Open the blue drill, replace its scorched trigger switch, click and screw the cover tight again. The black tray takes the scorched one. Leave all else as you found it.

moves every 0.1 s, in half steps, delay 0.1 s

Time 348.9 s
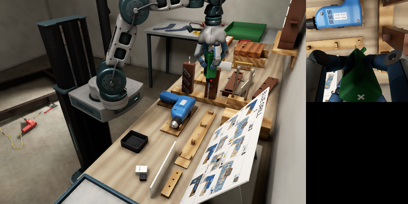C533 R566590450506600501595494529034t500476656i528500657m500529657r475500657e491532439

R571504433494424496500
R569506435494426496500
R565506441494428496500
R556506450496440496500
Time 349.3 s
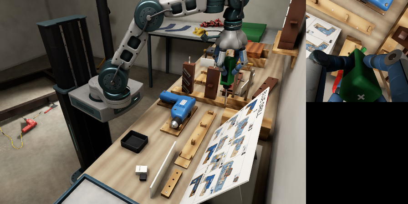C533 R580591436508600501566494574034t500476656i528500657m500529657r475500657e504538435

R545502459496456496500
R526498474498476498500
hold
hold
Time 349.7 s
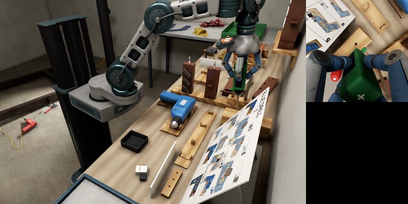C533 R586592431509600501549494587034t500476656i528500657m500529657r475500657e510538435

R500496500
Re502504494
hold
hold
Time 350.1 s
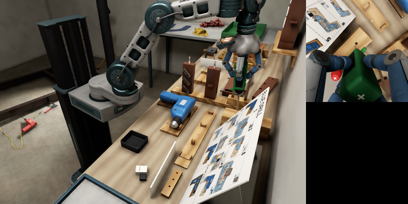C533 R587592431510600501549494587034t500476656i528500657m500529657r475500657e511538435

hold
hold
R500510502502500498500
R500524504504500500500
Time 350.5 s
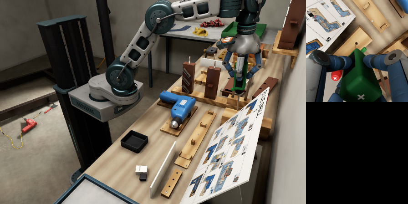C533 R587593431510599502549494587034t500476656i528500657m500529657r475500657e510539434

R504540500
R510550499502500504500
R514554495503500510500
R523550494505500514500
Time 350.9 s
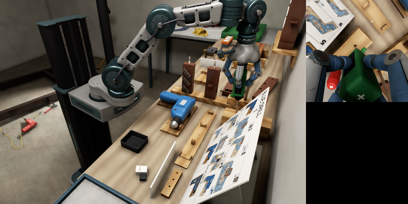C533 R588602430506600504550494587034t500476656i528500657m500529657r475500657e514543432

R524550498503500514500
R514546499
R500536496
R496520498
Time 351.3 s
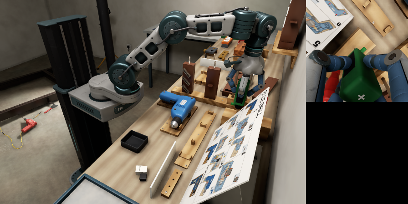C533 R591612430499600505550496586034t500476656i528500657m500529657r475500657e521548432

hold
hold
hold
R500498500t500535477i448500458m500448459r549500460
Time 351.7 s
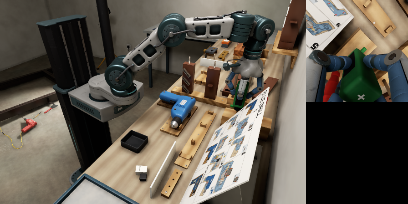C533 R591613430500600505550496586034t500476656i528500657m500529657r475500657e521549432

Rt500517492i472500486m500472486r526500486
Rt500499500i501500500m500501500r499500500
R500494500t500498500i503500500m500503500r498500500
R500486500500500498500t500496500i504500500m500504500r496500500
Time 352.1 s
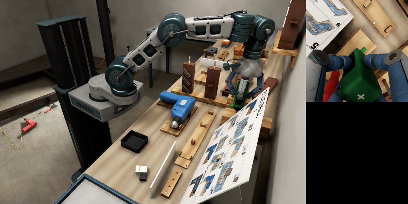C533 R591613430500600505550496587039t500473656i531500658m500531658r472500657e521549432

R498474500500500496500t500487500i512500499m500512499r486500499
R496454500499500492500t500477501i520500499m500520499r478500500
R498438500497500488500t500482501i516500500m500515500r482500501
R498428500495500486500i509500500
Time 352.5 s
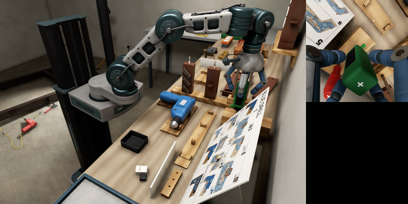C533 R591604430506600504550494587075t500453657i547500657m500547657r454500657e518544433

R494428502497500488500
R473450512499500492500r499500500e460480497
R454474523
R459490513
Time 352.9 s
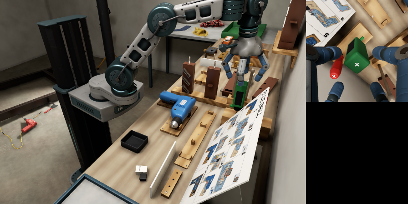C533 R587593432512599502549492587079t500451657i549500657m500549658r451500658e509541432

R482498505
hold
hold
hold
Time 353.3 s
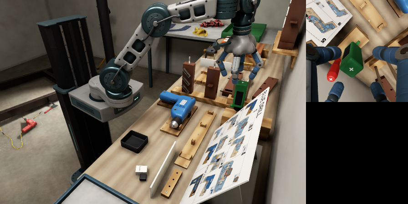C533 R585593433512599502549492587079t500451657i549500657m500549658r451500658e507540432

hold
B499500500
B490500500
B475500500
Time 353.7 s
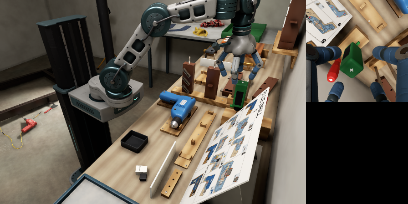C533 R584593433512599502549492587079t500451657i549500657m500549658r451500658e507540432

B462500500
B458500500
B464500500
B477500500
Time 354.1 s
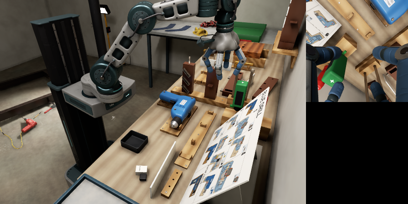C533 R570592444512599502549492587079t500451657i549500657m500549658r451500658e493540443

hold
hold
hold
hold
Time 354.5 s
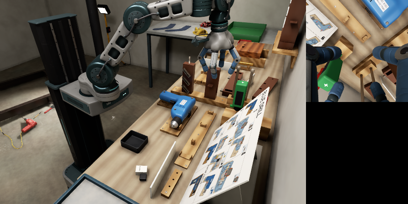C533 R569593445512599502549492587079t500451657i549500657m500549658r451500658e491540444

hold
hold
Rr499500500
Rt500494502i509500502m500506502r490500502
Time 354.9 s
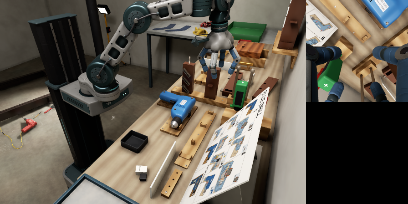C533 R569593445512599502549492587079t500451657i549500657m500549658r451500658e491540444

Rt500480504i533500502m500519504r468500502
Rt500467502i551500495m500534502r441500490
Rt500467499i556500485m500537498r445500486
Rt500475496i544500480m500527496r461500484
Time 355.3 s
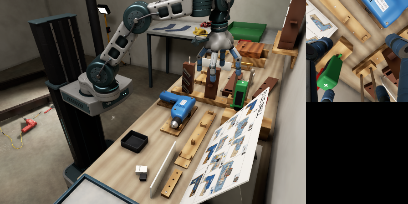C533 R569593445512599502549492587141t500419660i596500656m500579661r400500654e491540444

Rt500487497r482500489
Ri514500490r489500491
Ri507500494r491500493
R498502500500502500500t500505500m500496500
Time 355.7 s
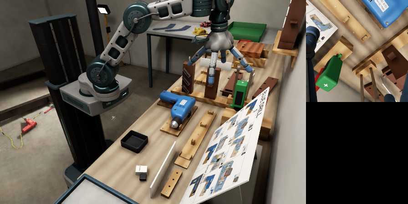C533 R569593445512599502549492587160t500406657i623500639m500593658r379500641e491540444

R488512501502518502500t500512500m500488500
R476528504504538504500t500512500
R463542507504554504500t500511500m500489500
R455550511504564506500t500511500m500490500
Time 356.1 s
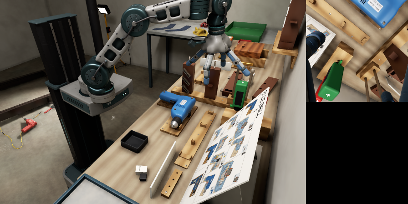C533 R564598446510599501569492572142t500420658i624500638m500581658r376500638e487545443

R449556514504568506500t500511500m500489500
R449560516504570506500t500511500m500490500
R447562514504570506500t500511500m500490500
R445562512504570506500t500511500m500489500
